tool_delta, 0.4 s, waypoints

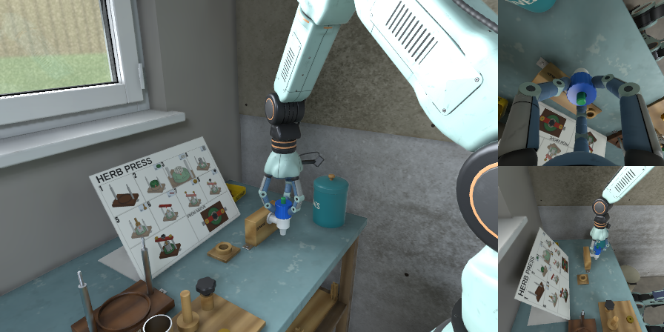R 80 393 755, 1 100 -1, -37 -1 -93, 36, tips 0 -25 145, 23 13 146, -22 14 146. Base. Camera 495, -1 35 94, 100 2 0

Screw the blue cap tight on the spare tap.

R500500499500500603485t500531482i460478470m538477470
